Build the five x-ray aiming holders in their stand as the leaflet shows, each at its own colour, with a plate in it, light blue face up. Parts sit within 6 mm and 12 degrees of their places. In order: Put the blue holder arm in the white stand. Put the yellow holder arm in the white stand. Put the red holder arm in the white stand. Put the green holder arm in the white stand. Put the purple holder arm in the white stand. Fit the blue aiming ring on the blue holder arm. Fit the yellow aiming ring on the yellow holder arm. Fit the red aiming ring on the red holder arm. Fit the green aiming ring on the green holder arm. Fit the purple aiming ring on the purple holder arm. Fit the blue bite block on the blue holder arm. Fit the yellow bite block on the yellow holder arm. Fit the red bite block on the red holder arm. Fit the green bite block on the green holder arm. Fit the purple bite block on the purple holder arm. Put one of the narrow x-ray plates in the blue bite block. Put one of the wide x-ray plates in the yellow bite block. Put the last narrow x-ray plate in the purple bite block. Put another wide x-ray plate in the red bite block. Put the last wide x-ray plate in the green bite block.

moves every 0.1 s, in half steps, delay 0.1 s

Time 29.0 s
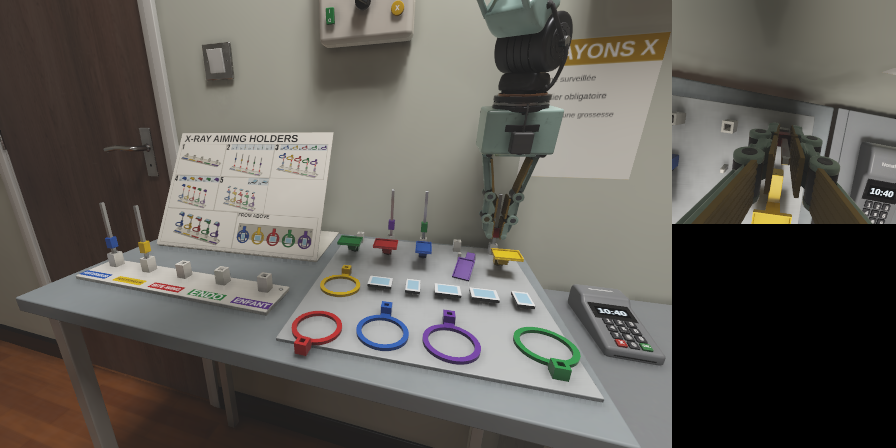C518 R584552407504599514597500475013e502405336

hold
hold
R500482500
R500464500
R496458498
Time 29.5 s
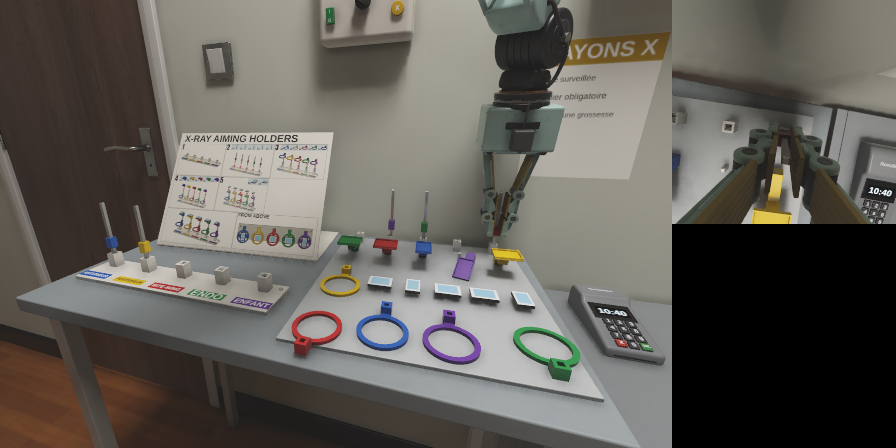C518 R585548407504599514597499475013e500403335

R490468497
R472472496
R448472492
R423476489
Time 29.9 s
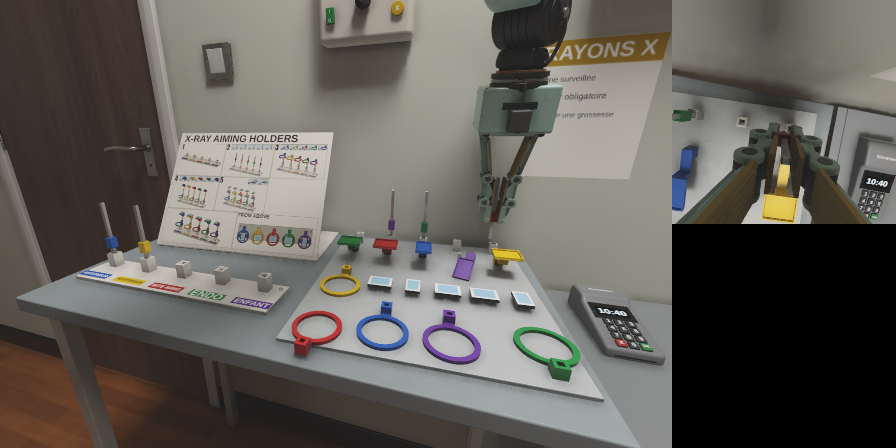C518 R578542406504599514597499475013e495396333

R403478486
R395482483498502504500
R395486483
R394488484
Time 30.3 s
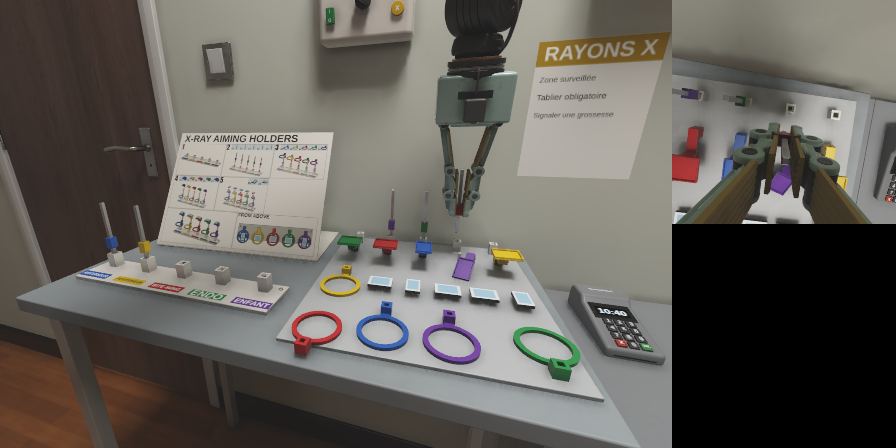C518 R556538403506599515596499473013e481382329

R394488484
R394490484
R394492484498502504500
R394492484
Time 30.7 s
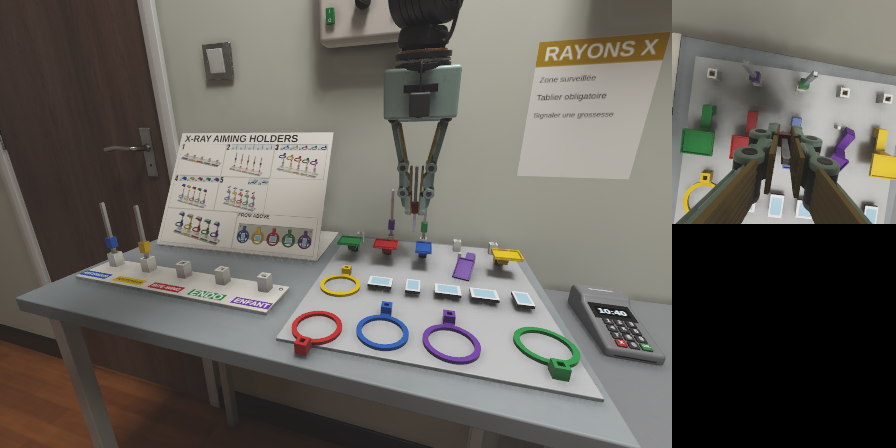C518 R532536399506599515596499472013e467372326

R394490484
R395492483
R394494484496500505500
R394496484
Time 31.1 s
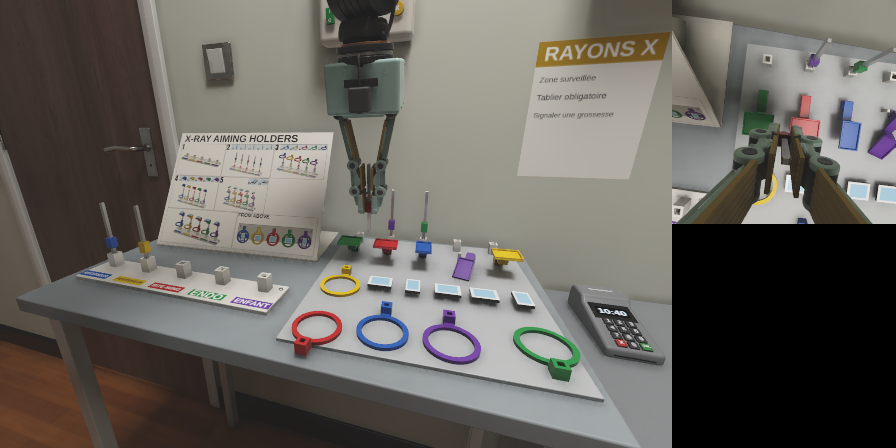C518 R509534396506599514596498472013e453363323

R394498484
R394500484
R394502484
R394506484499502506500
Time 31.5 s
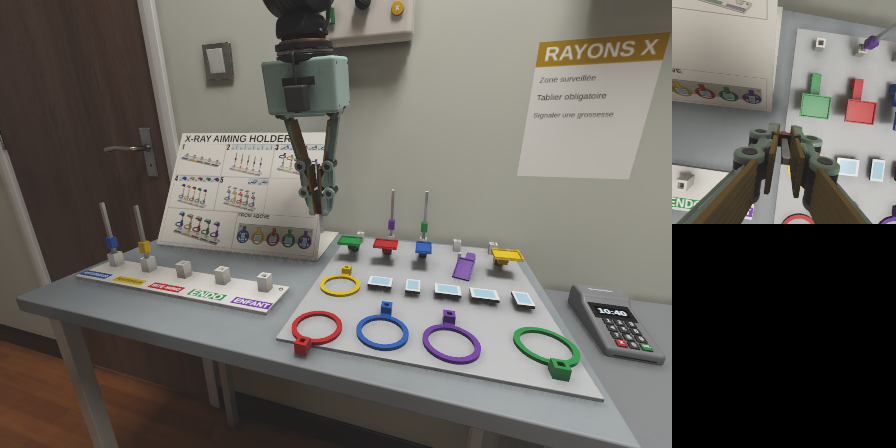C518 R485534392506599514596498472013e440357320

R394508484
R394512484
R394512484498500504500
R397516484
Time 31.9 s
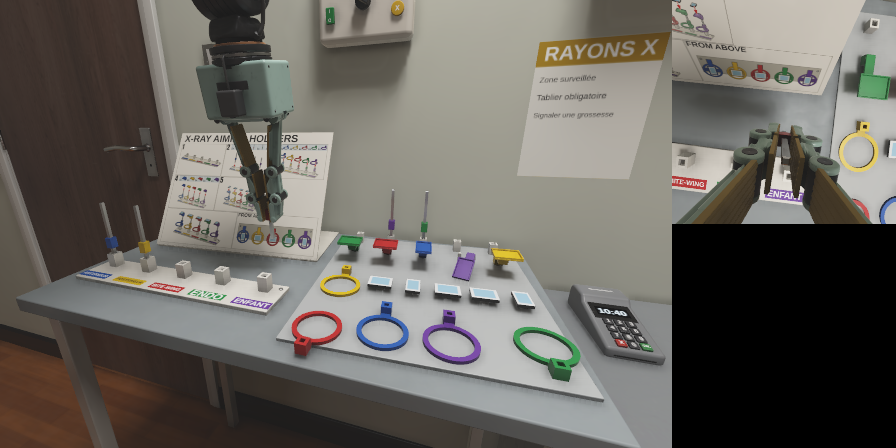C518 R459537388506599514595498470013e428354319

R395516485
R395516485
R397516484499500506500
R409514484
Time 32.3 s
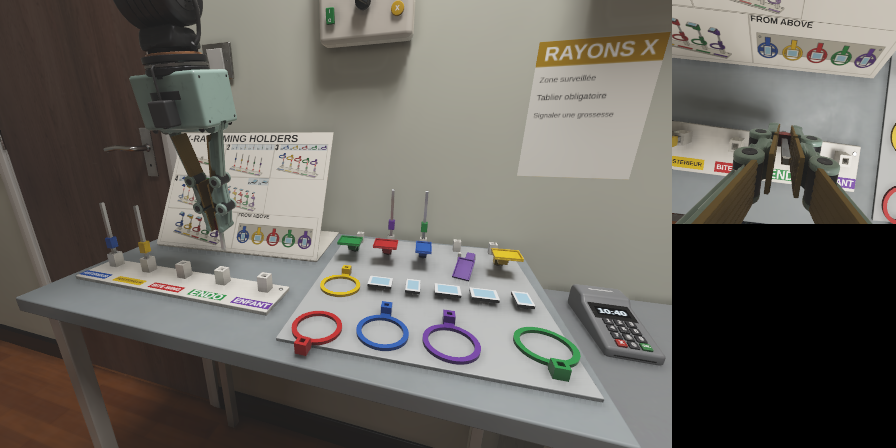C518 R439540385506599514595498470013e417352321

R423512489
R445510494
R464508495498500504500
R483504498
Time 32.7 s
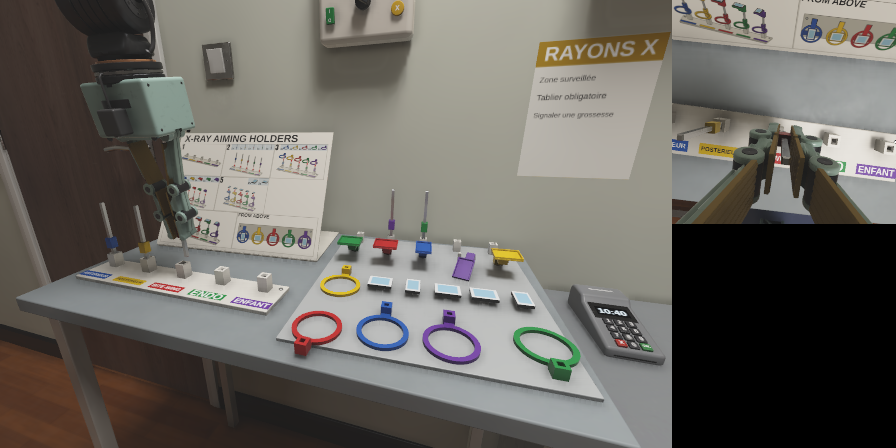C518 R426542383505599514595499470013e411352322

hold
R501500502
hold
hold
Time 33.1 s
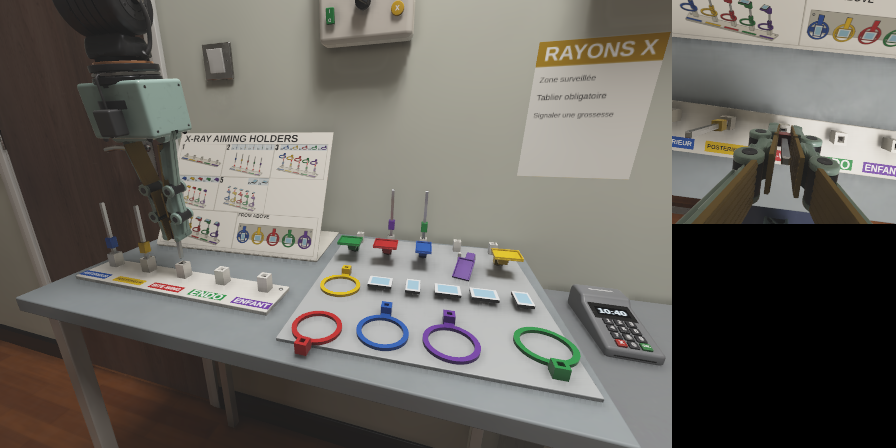C518 R425542383504599513595500470013e411352322

R500508500
R500516500
R501520502
R501520502500496500500
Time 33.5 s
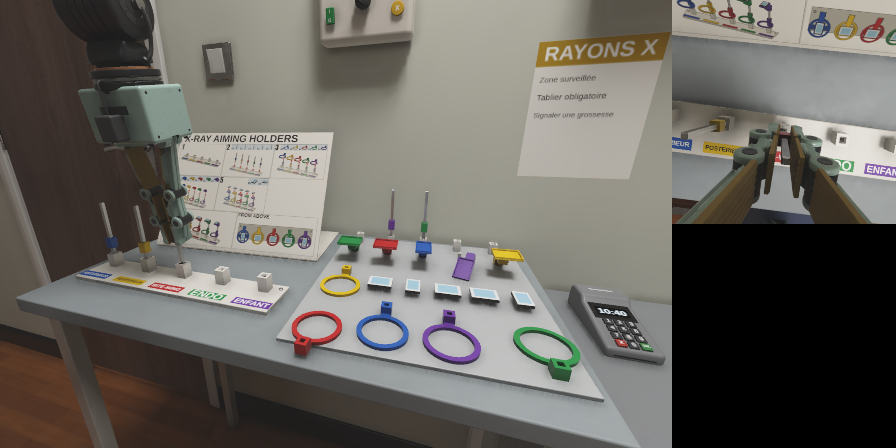C518 R425545383504599513595500470013e412354325

R500524500500490500500
R500528500500488500500
R500524500502492499500
R500516500
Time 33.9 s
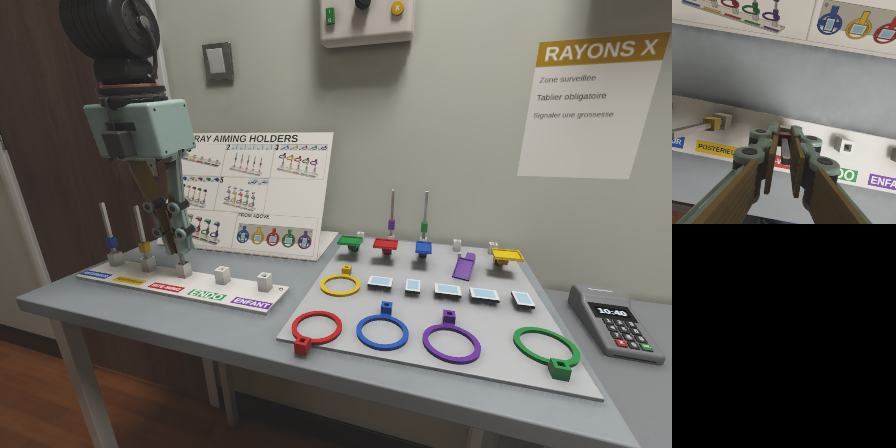C518 R425551383503599514597500477013e413357331

R500508500
R501504502498500501500
hold
R500500500
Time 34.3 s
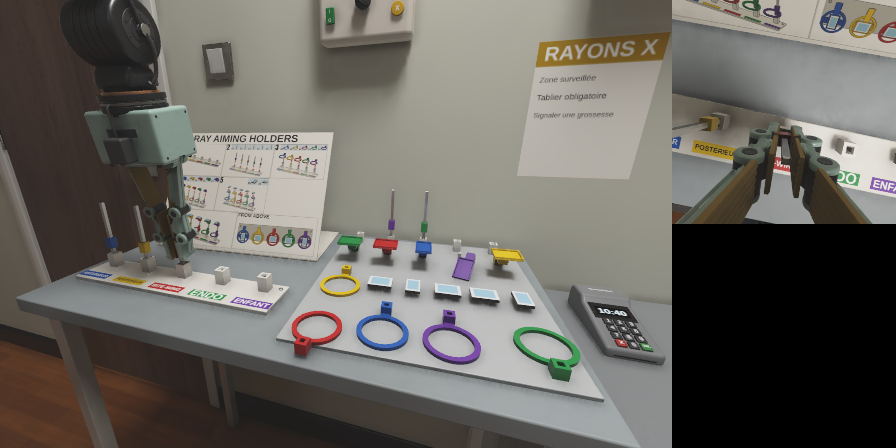C518 R425552383503599513597500477013e414358332

R500500500502500499517
hold
R500500500
hold
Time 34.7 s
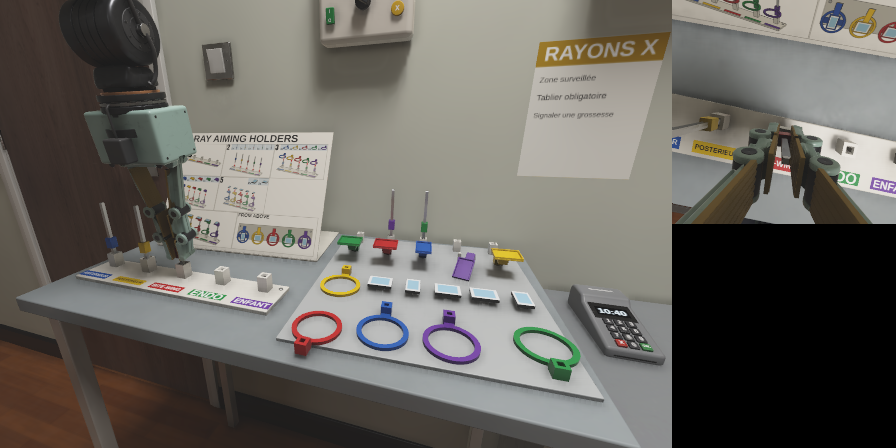C518 R425552383503599514597500477030e414357332

hold
hold
R500498497
R497484487
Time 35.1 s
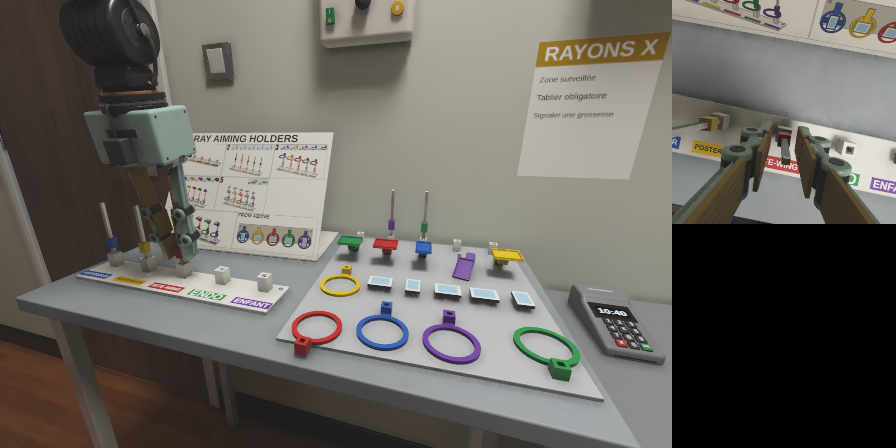C518 R425552383503599514597500477030e414357332

R494468472
R500446454
R512432447
R540434454
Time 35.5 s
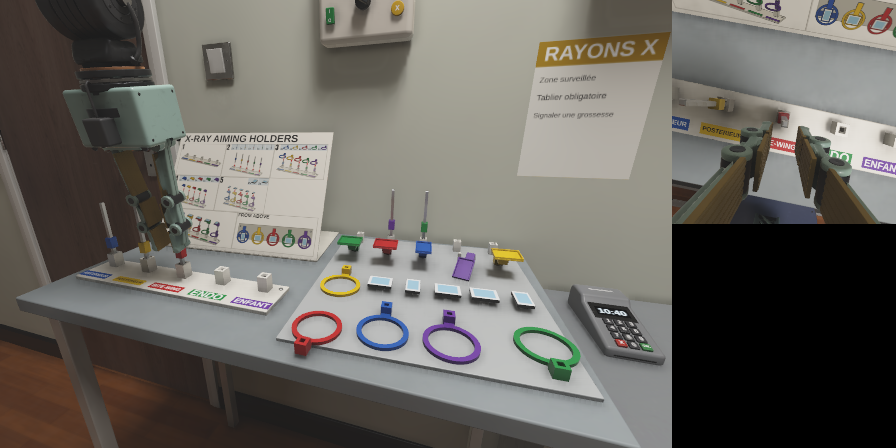C518 R426541374503599515597500477030e411349315

R570448473
R595470495496502501500
R604488513
R609504527
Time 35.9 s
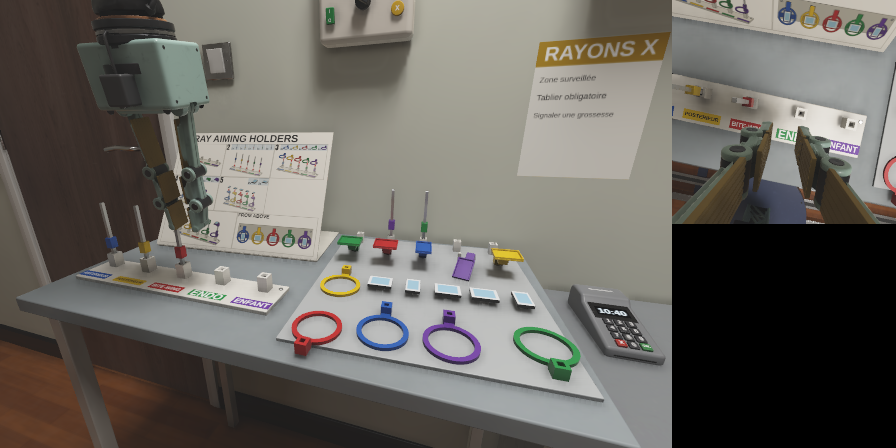C518 R444533372501599515597502477030e418347306

R609510529498502497500
R609512532
R609512532501502494500
R609512532
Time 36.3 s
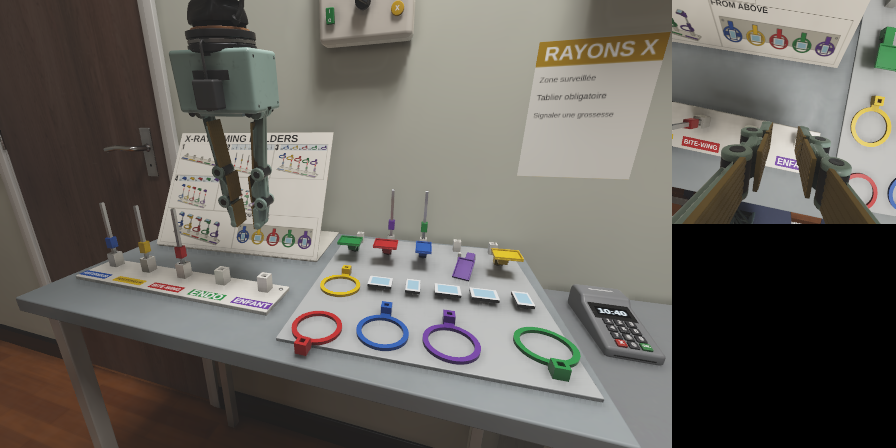C518 R470535379501599514597503476030e432352312

R610512531501502494500
R609512532
R607510531501502494500
R609512532501504494500
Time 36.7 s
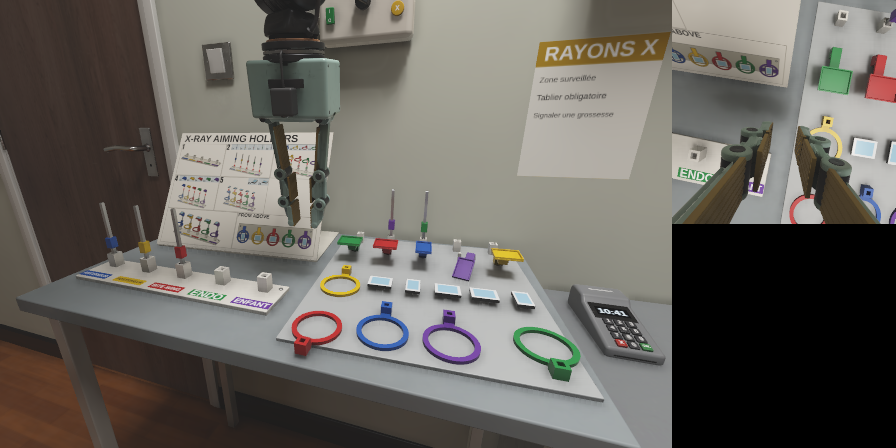C518 R491537385501599514597503476030e446358318

R609512532
R610512534
R609512532
R607512533
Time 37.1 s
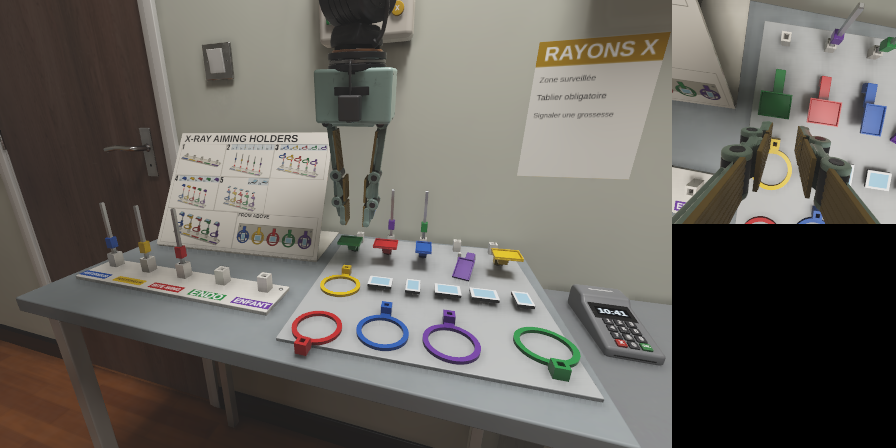C518 R514539392501599513597502475030e460367324

R607514536501502494500
R605518540
R598522545
R582524547504502495500
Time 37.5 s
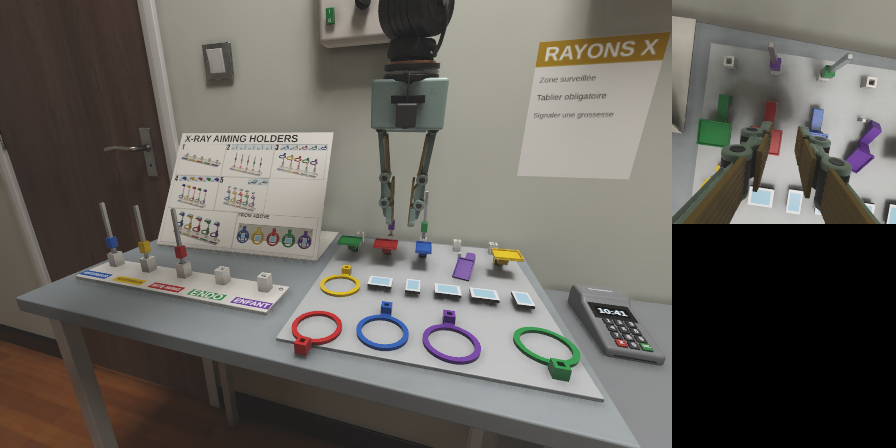C518 R536542400501599512597502474030e473377330

R566524545
R544520537
R522516528
R509510515
